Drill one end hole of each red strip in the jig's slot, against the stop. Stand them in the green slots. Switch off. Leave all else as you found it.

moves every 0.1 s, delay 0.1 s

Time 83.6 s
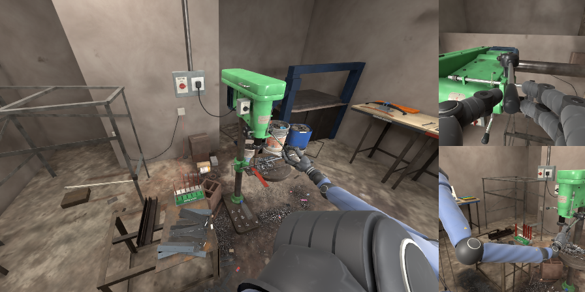C532 R614657485452481586490598517026t500475676i515523678m485523678e653629304 E455532

hold
R499500500501500500500t500505500i500496500m500496500
R499503501
R498509502502500501500t500501500i500496500
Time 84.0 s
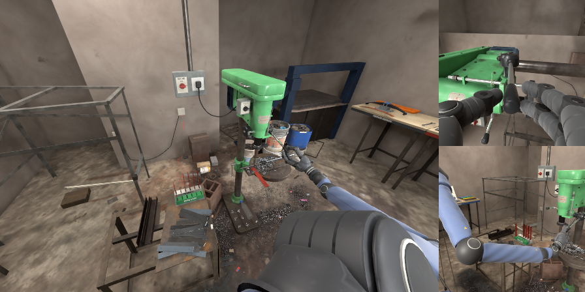C532 R614657485452480585490598517023t500476677i515522678m485522678e653630305 E455532

R497516504502500501500t500499499i500496500m500496500
R496523508503500502500t500499499i500496500m500496500
R496527510504500502500i500496500
R494529512504501502500t500501500i500496501m500496501
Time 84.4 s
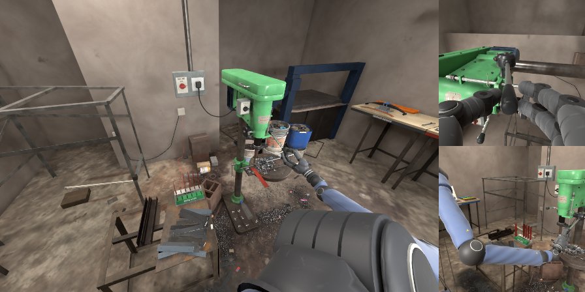C532 R614665487452475584487597521021t500473677i515517678m485517678e645639310 E455532

R494527513503501502500t500501500i500496501m500496501
R495521510502500502500t500501500i500495500m500496500
R496514507502500501500i500494499m500494499
R497508504i500494499m500494499
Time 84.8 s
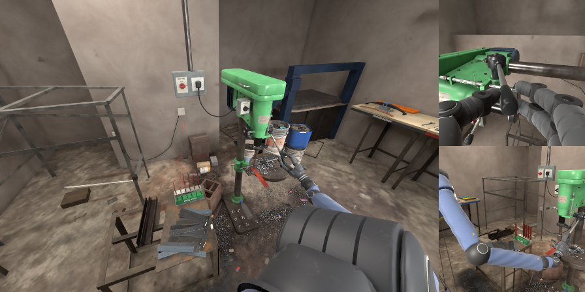C532 R612675492454470583484595526019t500471677i515512678m485513678e635647317 E455532

R498503503i500495500m500495500
R498502502500500500500t500506498i500498499m500499499
R498502502t500514496i500494497m500494497
R498502502t500521492i500490494m500489494
